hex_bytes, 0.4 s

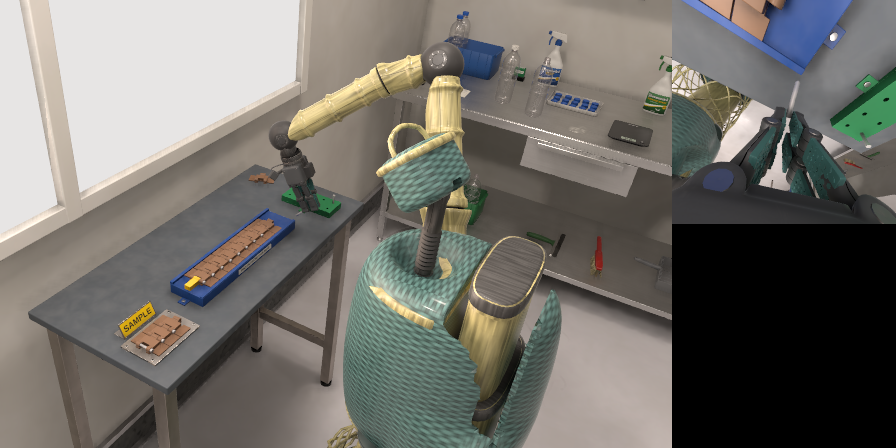R 7 997 1608, 39 92 -9, 25 -1 97, 8. Base. Camera 1100, 5 55 83, 100 -9 0

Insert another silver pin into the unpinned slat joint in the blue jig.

8CB50F874847D289C6FFF800800800
